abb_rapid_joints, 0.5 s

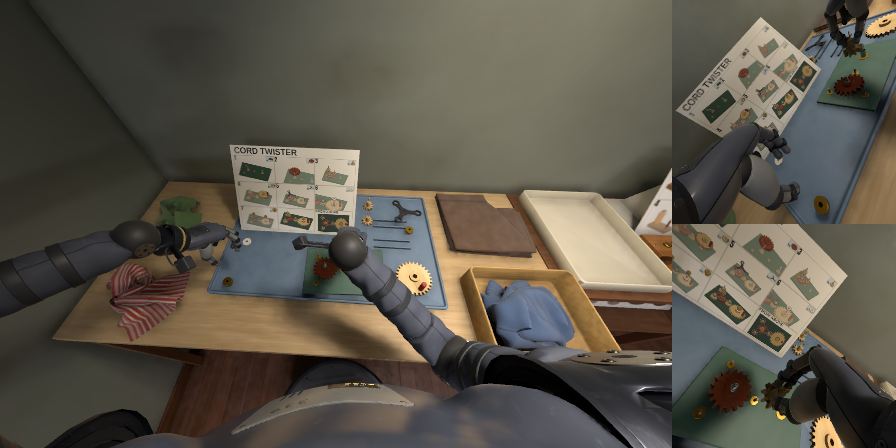R joints 12 7 -40 119 -18 -102 49, 443 -69 127, 0 0 -100, 96 -26 0, 8, tips 15 33 124, 23 56 125, 6 57 126, -10 43 56, -22 41 51. L joints 66 72 -90 115 67 -36 9, 470 258 145, 0 0 -100, -77 64 0, 42, tips 15 -18 124, 24 -75 126, 6 -75 125, -10 -40 66, -21 -39 60. Torso joints 788. Camera 124 -8 691, 60 -7 -79, -12 -99 0
T_ROB_R: MoveAbsJ [11.6,6.7,-40.0,119.3,-18.0,-101.8,49.3], vmax, fine, tool0;
T_ROB_R: g_MoveTo 8.4;
T_ROB_R: Set_thumb [14.7,33.5,124.3];
T_ROB_R: Set_index [23.3,56.4,125.3];
T_ROB_R: Set_middle [5.8,57.4,125.5];
T_ROB_R: Set_ring [-9.9,43.4,55.6];
T_ROB_R: Set_little [-21.8,41.4,50.7];
T_ROB_L: MoveAbsJ [65.8,72.1,-90.1,115.0,67.3,-35.5,9.0], vmax, fine, tool0;
T_ROB_L: g_MoveTo 41.8;
T_ROB_L: Set_thumb [14.9,-18.3,124.3];
T_ROB_L: Set_index [23.9,-75.2,125.8];
T_ROB_L: Set_middle [5.8,-75.0,124.8];
T_ROB_L: Set_ring [-9.8,-40.1,65.9];
T_ROB_L: Set_little [-21.0,-39.4,59.9];
Set_torso [787.7];

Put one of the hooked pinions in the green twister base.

T_ROB_R: MoveAbsJ [11.7,6.2,-40.5,119.0,-18.5,-102.0,49.5], vmax, fine, tool0;
T_ROB_R: g_MoveTo 0.0;
T_ROB_R: Set_thumb [16.2,41.8,121.8];
T_ROB_R: Set_index [22.4,51.8,123.7];
T_ROB_R: Set_middle [5.6,53.4,123.2];
T_ROB_R: Set_ring [-10.1,42.8,55.7];
T_ROB_R: Set_little [-21.4,41.4,50.8];
T_ROB_L: g_MoveTo 41.5;
T_ROB_L: Set_thumb [15.0,-18.3,124.3];
T_ROB_L: Set_index [23.8,-75.7,125.7];
T_ROB_L: Set_middle [5.8,-75.1,124.8];
T_ROB_L: Set_ring [-9.8,-40.0,65.8];
T_ROB_L: Set_little [-21.3,-39.5,59.8];
